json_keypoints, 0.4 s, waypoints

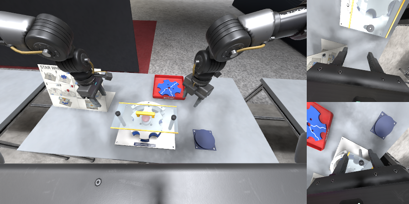R 424 -182 239, -1 0 -100, -79 -61 0, 60. L 430 259 239, 0 0 -100, -100 7 0, 60. Base. Head 0 54. Camera 123 0 641, 58 0 -81, 0 -100 0
{"right": {"points": [425.0, -181.9, 359.3, 456.2, -157.2, 239.2, 392.4, -206.2, 239.4]}, "left": {"points": [429.4, 259.6, 359.1, 389.8, 262.0, 239.0, 470.0, 256.2, 239.3]}, "base": [0.0, 0.0, 0.000], "head": [-0.001, 0.948]}

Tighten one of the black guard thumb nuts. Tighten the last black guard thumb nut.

{"done": true}
